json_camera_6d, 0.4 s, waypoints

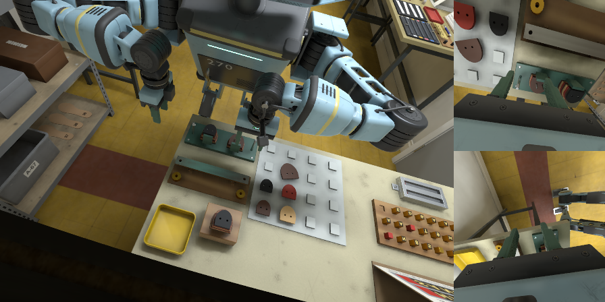R -201 -117 681, -15 53 84, 23 -80 55, 46. L 69 -23 694, -13 54 83, -96 -26 2, 62. Base. Camera 650, 15 -53 -84
{"right": {"position": [-0.201, -0.117, 0.681], "rotation": [-0.961, -0.277, 0.001, 0.232, -0.804, 0.548], "gripper": 0.046}, "left": {"position": [0.069, -0.023, 0.694], "rotation": [-0.232, 0.800, -0.553, -0.964, -0.265, 0.021], "gripper": 0.062}, "base": [0.000, 0.000, 0.000]}

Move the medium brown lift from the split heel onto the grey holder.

{"right": {"position": [-0.201, -0.116, 0.683], "rotation": [-0.962, -0.273, -0.001, 0.228, -0.804, 0.549], "gripper": 0.046}, "left": {"position": [0.040, -0.053, 0.729], "rotation": [-0.233, 0.805, -0.545, -0.963, -0.267, 0.016], "gripper": 0.062}, "base": [-0.001, 0.000, 0.000]}
